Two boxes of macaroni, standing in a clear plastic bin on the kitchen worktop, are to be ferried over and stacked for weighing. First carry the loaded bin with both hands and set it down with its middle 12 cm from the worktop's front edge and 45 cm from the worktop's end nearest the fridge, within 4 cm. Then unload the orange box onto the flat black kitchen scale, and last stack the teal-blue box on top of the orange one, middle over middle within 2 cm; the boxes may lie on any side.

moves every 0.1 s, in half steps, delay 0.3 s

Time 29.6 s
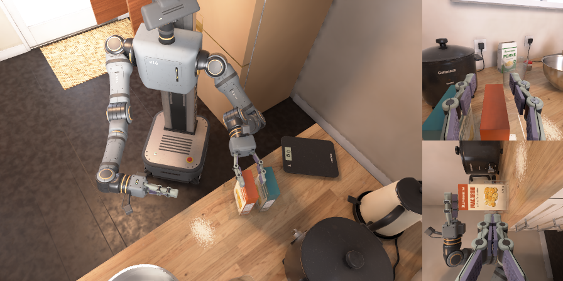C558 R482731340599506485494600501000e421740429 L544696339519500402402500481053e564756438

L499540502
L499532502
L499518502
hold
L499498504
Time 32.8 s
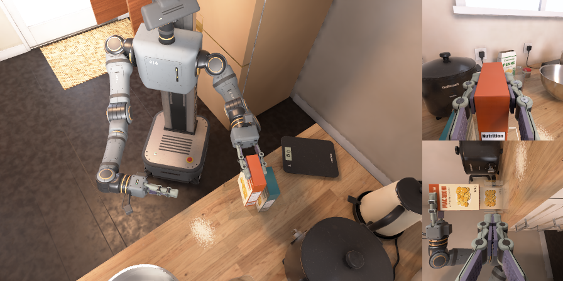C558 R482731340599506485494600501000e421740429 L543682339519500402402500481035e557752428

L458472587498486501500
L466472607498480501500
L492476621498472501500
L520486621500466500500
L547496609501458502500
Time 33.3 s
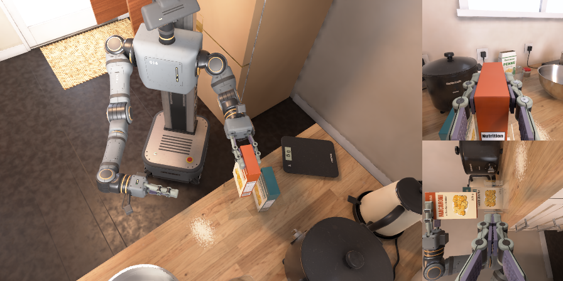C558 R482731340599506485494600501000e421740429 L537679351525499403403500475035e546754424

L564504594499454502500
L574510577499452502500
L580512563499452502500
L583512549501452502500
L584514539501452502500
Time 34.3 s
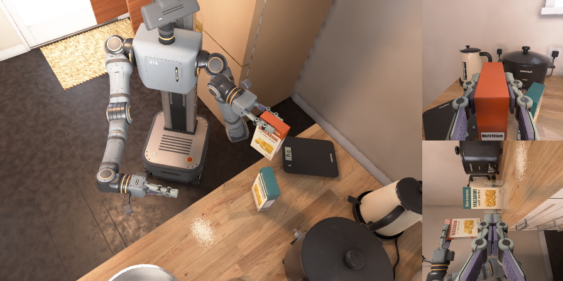C558 R482731340599506485494600501000e421740429 L565682382579500438438499421035e548757426

L589520512500452500500
L593520511501452502500
L596520510501454502500
L602524509502454499500
L604526508502454499500
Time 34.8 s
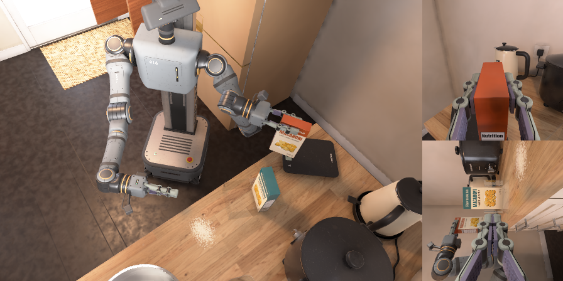C558 R482731340599506485494600501000e421740429 L584687384595501470470499405035e562753433

L609528511502452499500
L609530511502454499500
L597528512501462498500
L576528510499470498500
L544534508
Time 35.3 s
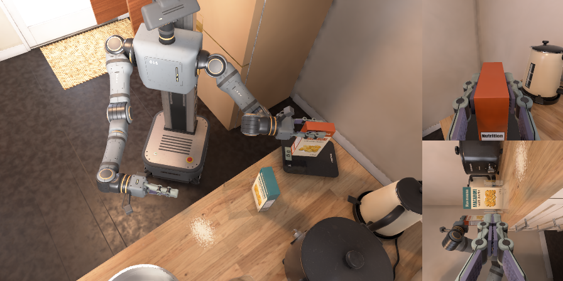C558 R482731340599506485494600501000e421740429 L608693385600501505505500400035e571748438

L518540505500492500500
L503538503
L499528504
L499514504
L499506504500500500527
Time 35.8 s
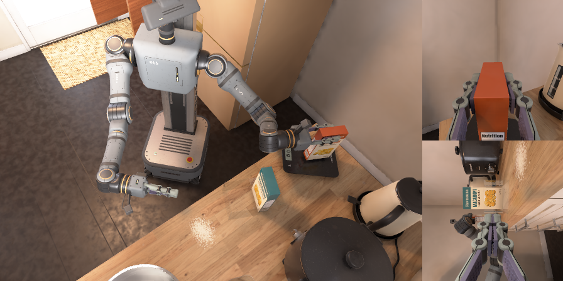C558 R482731340599506485494600501000e420740429 L618702386598500518518500402035e574747442

hold
hold
hold
hold
hold
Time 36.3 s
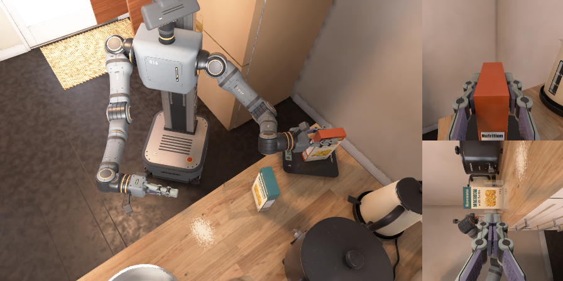C558 R482731340599506485494600501000e421740429 L618704386598500518518500402040e575748443

hold
hold
L499470502
L496446501500502500491
L483430492501512504500
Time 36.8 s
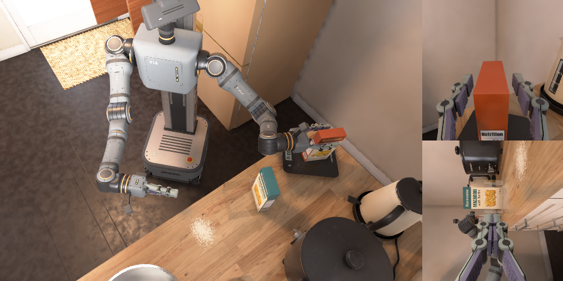C558 R482731340599506485494600501000e421740429 L618704386598500518518500402062e575748443

L467438480504524507500
L453458467507534510500
L447480461508540512500
L445494459510544512500
L443500460510544512500
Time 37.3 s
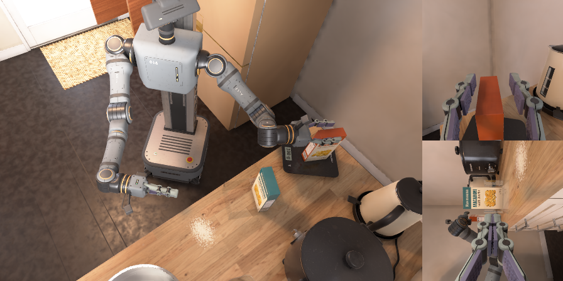C558 R482731340599506485494600501000e421740429 L614693383600504507507503400053e571746437

L442500458510544512500
L442500458508544514500
L442498456508546514500
L441498459508546514500
L441500459510546514500
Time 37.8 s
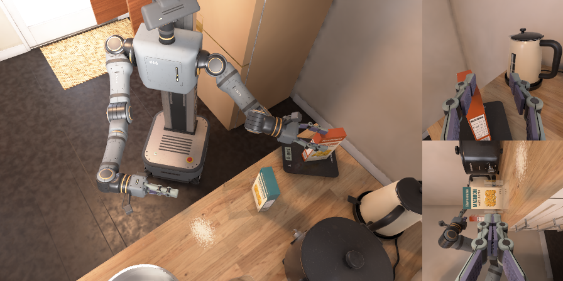C558 R482731340599506485494600501000e421740429 L602692373596514475474509404053e569746435

L441500459508544514500
L441500459508544514500
L441500459508544514500
L441500459510546514500
L441500461510546514500
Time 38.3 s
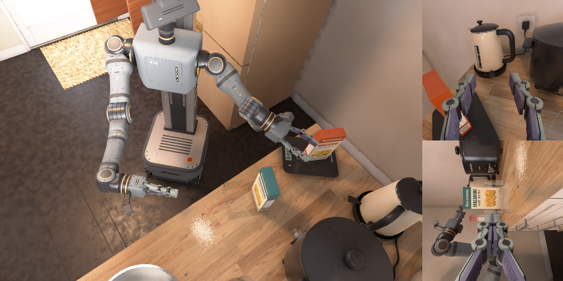C558 R482731340599506485494600501000e421740429 L589693363580527446442511419053e568744433

L441500461510546514500
L441500461508544514500
L439498459508544514500
L439500459509544516500
L439498461510546514500
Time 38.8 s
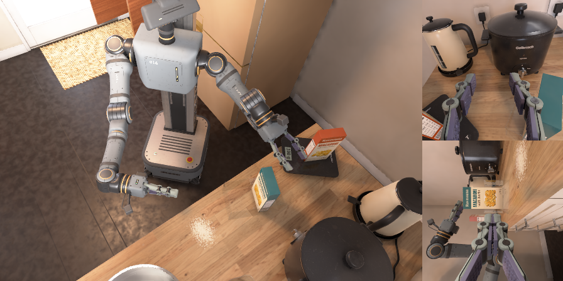C558 R482731340599506485494600501000e421740429 L576693354555538426418509444053e568740431

L442500462508544514500
L450498469508538512500
L460500476505528511500
L475498486504518505500
hold
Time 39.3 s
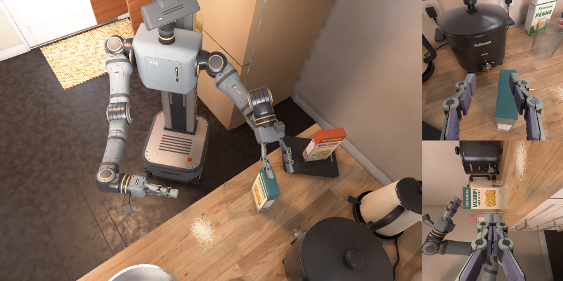C558 R482731340599506485494600501000e421740429 L563693345524548416403502474053e565737427

hold
hold
hold
hold
L501518502
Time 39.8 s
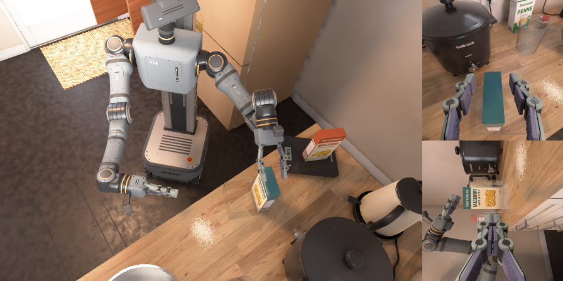C558 R482731340599506485494600501000e421740429 L560693342516550415402500482053e564736426

L501538502
L501556502
L501556502
L499548502
L499536502
L497520505501500502500
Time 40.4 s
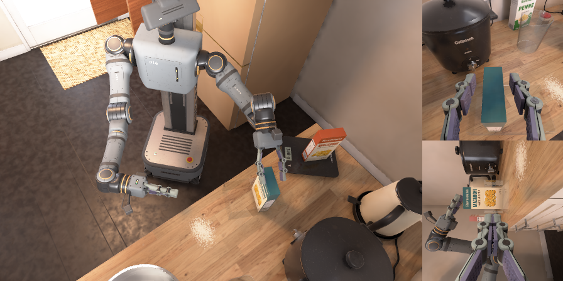C558 R482731340599506485494600501000e421740429 L561700342516550415402500481053e570740433

hold
hold
L499496502500500500480
hold
hold
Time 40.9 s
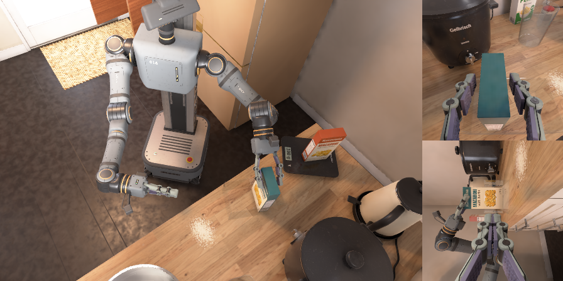C558 R482731340599506485494600501000e421740429 L561707342516550415402499481053e574740438

hold
hold
hold
L499496502
L499482502
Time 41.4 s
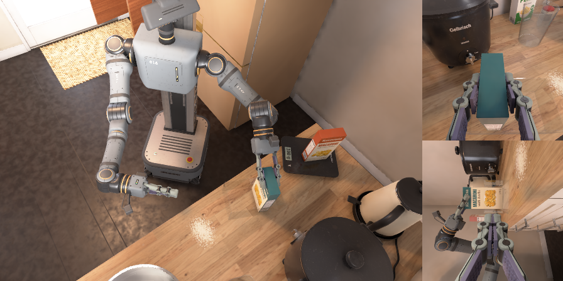C558 R482731340599506485494600501000e421740429 L561707342516550415402499481034e574741437

L499462504
L499436504
L497418505
L497406503
L497404503
L497416503
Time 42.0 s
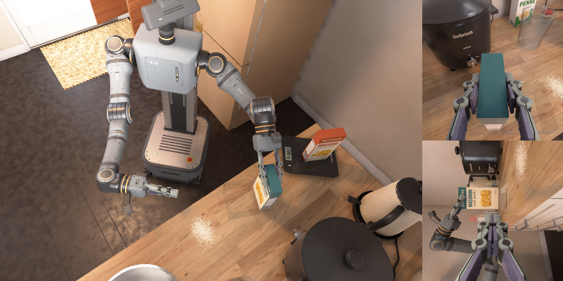C558 R482731340599506485494600501000e421740429 L561698342516550415402499481034e568738430

L497434505
L499462504
hold
L499494502
hold
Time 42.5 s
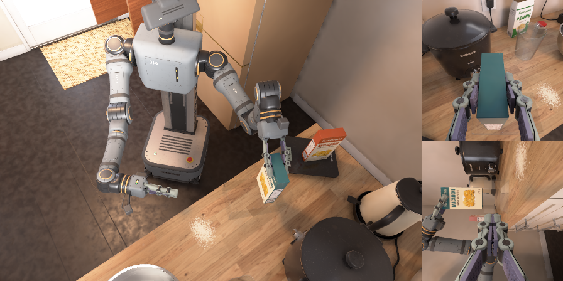C558 R482731340599506485494600501000e421740429 L561682342516551415402499481034e557729419

hold
L520490498499490498500
L548484493499480498500
L577476487500468500500
L595470484498460501500
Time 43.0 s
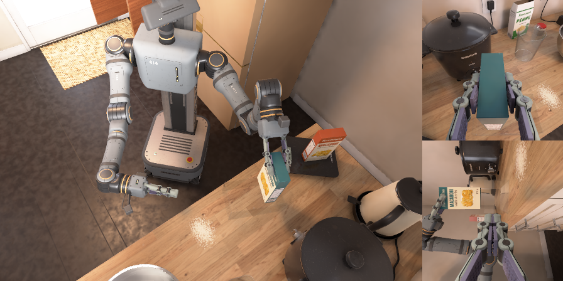C558 R482731340599506485494600501000e421740429 L561682342517550415402500480034e556729418

L603466481498454501500
L605466483498454499500
L602468486499454498500
L599468491499454498500
L593466499498452501500
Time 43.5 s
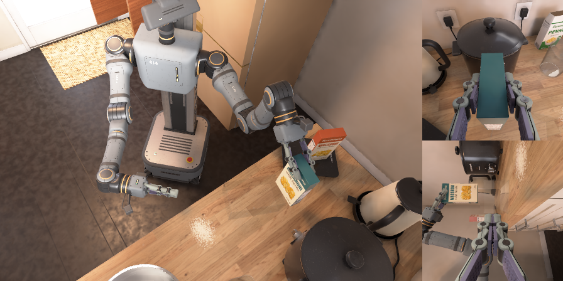C558 R482731340599506485494600501000e421740429 L582676338540550424412499453034e552721415

L586466509498452499500
L577466522498452499500
L567466533499454498500
L559466546498454499500
L551466556498454499500
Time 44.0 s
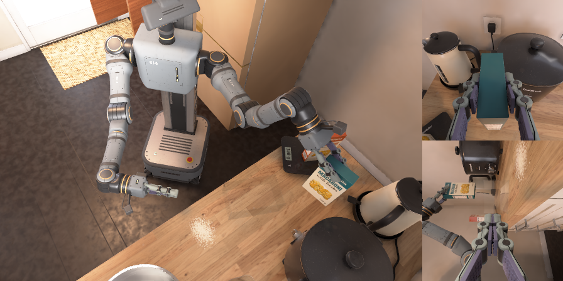C558 R482731340599506485494600501000e421740429 L603670337564550442433500425034e548708413

L540466570498454499500
L532466578500454500500
L524468593500454500500
L517468603500454500500
L513468611498454499500
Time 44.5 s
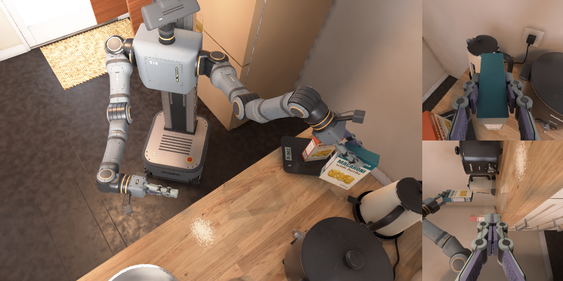C558 R482731340599506485494600501000e421740429 L614664349580550467463500407034e545697414

L509468614499454498500
L507470614500452500500
L507470612500454500500
L504474596498460501500
L503478578500470500500
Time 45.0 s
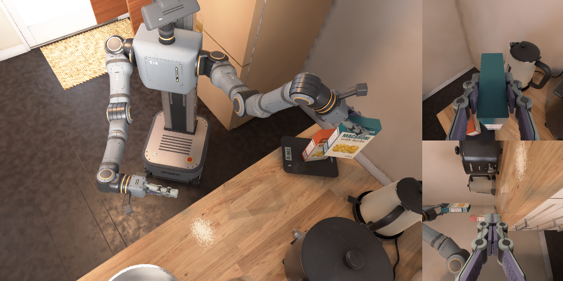C558 R482731340599506485494600501000e421740429 L617657371587550496496500400034e546695415

L501488548500480500500
hold
hold
hold
hold
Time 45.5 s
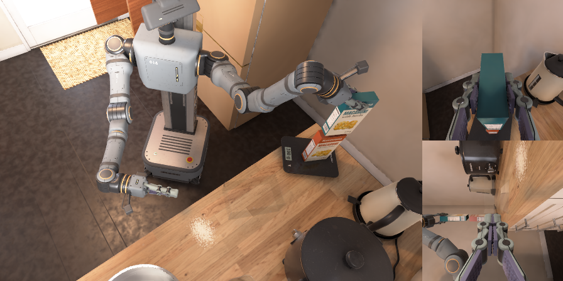C558 R482731340599506485494600501000e421740429 L619654386585550515517500401034e546693416

L497510505
L496522507
L497528505
L497524505
hold
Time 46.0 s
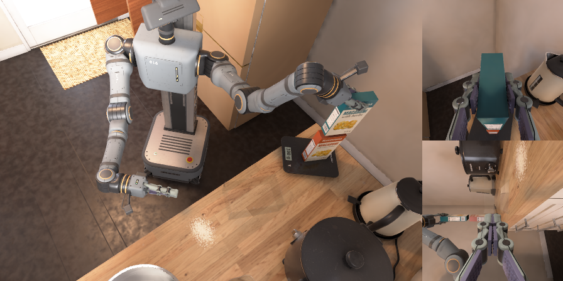C558 R482731340599506485494600501000e421740429 L618656386585550515517499402034e547695416

L497504505500500500528
hold
hold
hold
hold
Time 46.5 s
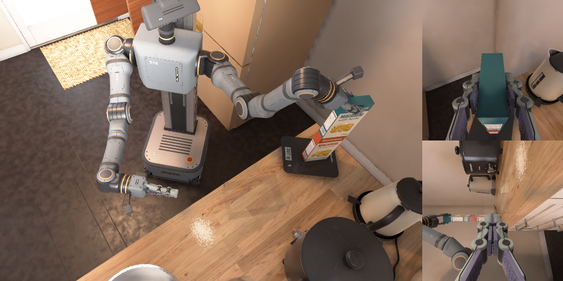C558 R482731340599506485494600501000e421740429 L618659386585550515517499402037e549700415

hold
L495494504
L486480502
L475460499
L460436497
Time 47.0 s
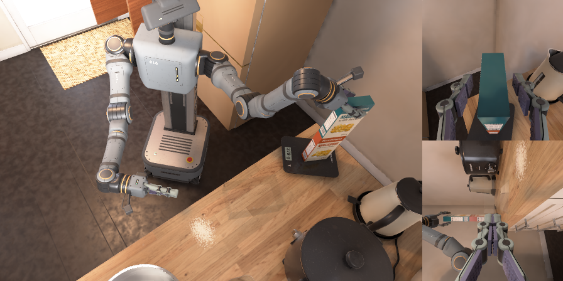C558 R482731340599506485494600501000e421740429 L618659386585550515517500402062e548700415

L445420495500500500500
L427424492
L414438489
L418458490
L435470491
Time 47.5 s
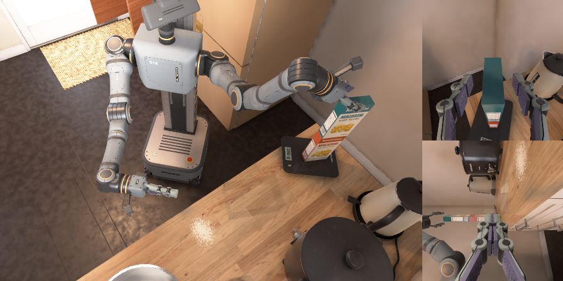C558 R482731340599506485494600501000e421740429 L610647385585550515518500402062e540685417

L463484496
L484492502
hold
L499498504
hold
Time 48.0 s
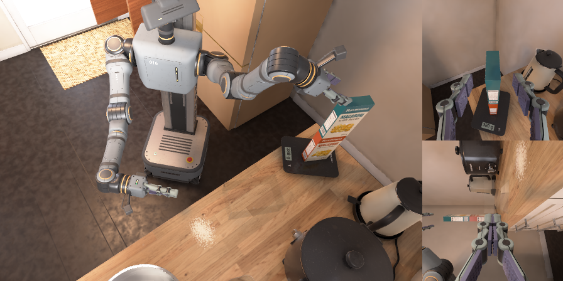C558 R482731340599506485494600501000e421740429 L597641382585550515517500402062e533678419

hold
hold
hold
hold
hold
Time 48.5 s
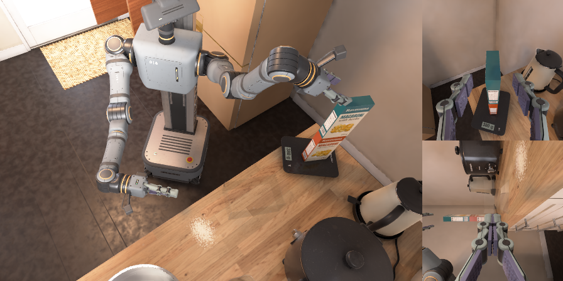C558 R482731340599506485494600501000e421740429 L597641382585550515517500402062e533678419

hold
hold
hold
hold
hold
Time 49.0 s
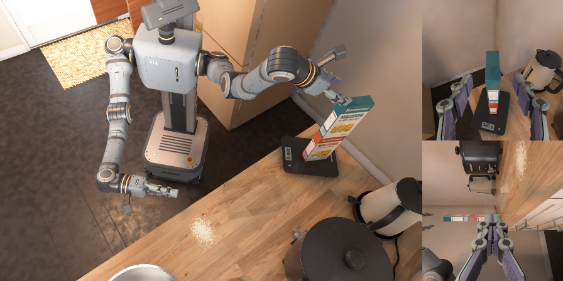C558 R482731340599506485494600501000e421740429 L597641382585550515517500402062e533678419

done
